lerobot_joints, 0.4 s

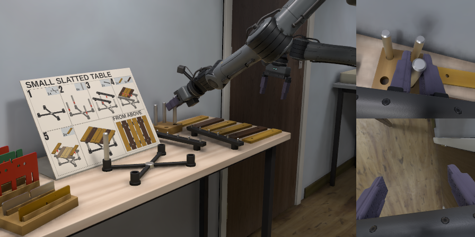R joints -11 -4 -2 112 15 -94 90, 395 -223 111, 14 8 -99, 96 -25 11, 94. L joints 35 27 -66 70 7 -31 -120, 668 158 101, 81 -11 -57, -14 -99 0, 18. Torso joints 573. Base. Camera -108 1428 415, 49 -84 -24, -86 -51 0
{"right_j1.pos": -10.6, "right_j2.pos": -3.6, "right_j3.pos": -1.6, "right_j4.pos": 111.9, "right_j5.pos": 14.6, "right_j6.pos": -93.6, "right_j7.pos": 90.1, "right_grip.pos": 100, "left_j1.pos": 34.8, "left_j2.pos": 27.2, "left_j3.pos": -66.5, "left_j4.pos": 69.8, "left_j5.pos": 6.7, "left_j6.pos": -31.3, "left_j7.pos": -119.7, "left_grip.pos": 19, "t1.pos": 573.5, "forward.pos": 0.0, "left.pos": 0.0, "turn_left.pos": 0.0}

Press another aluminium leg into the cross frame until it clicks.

{"right_j1.pos": -10.6, "right_j2.pos": -3.6, "right_j3.pos": -1.6, "right_j4.pos": 111.7, "right_j5.pos": 14.6, "right_j6.pos": -93.4, "right_j7.pos": 90.1, "right_grip.pos": 100, "left_j1.pos": 30.6, "left_j2.pos": 39.1, "left_j3.pos": -60.4, "left_j4.pos": 86.7, "left_j5.pos": 4.5, "left_j6.pos": -40.2, "left_j7.pos": -116.9, "left_grip.pos": 0, "t1.pos": 574.6, "forward.pos": 0.0, "left.pos": 0.1, "turn_left.pos": 0.0}
